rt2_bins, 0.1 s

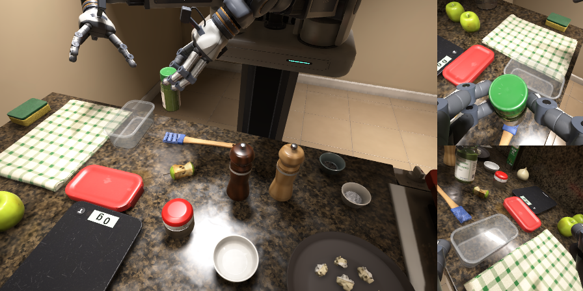R 505 -381 188, 70 55 -46, 71 -58 39, 126, tips 0 -75 146, 12 74 147, -12 74 147. L 566 -153 206, 37 -65 -66, -87 -49 0, 31, tips 0 24 145, 12 -26 147, -12 -23 146. Camera 1034 104 493, -69 -21 -69, -30 95 1

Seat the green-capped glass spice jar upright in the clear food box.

0 128 128 128 128 128 128 0 128 128 128 128 128 128 128 128 128 128 110 127 128 128 128 222 128 128 128 128 128 128 128 128 128
